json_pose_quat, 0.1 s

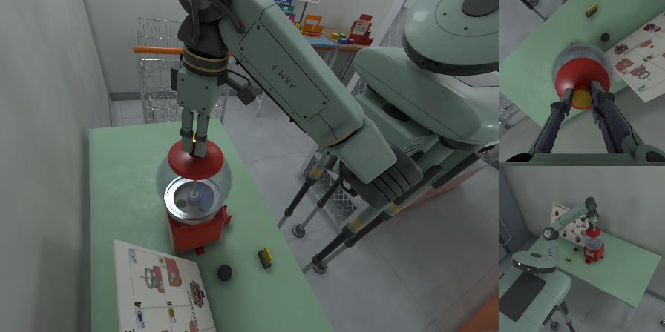R 711 -29 1164, 2 -2 -100, 58 82 0, 29. Base. Camera 813 292 1462, -42 -56 -72, -89 40 21
{"arm": {"position": [0.711, -0.029, 1.164], "rotation": [0.015, 0.302, 0.953, -0.007], "gripper": 0.029}, "base": [0.000, 0.000, 0.000]}

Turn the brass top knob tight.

{"arm": {"position": [0.711, -0.029, 1.166], "rotation": [0.016, 0.302, 0.953, -0.003], "gripper": 0.025}}
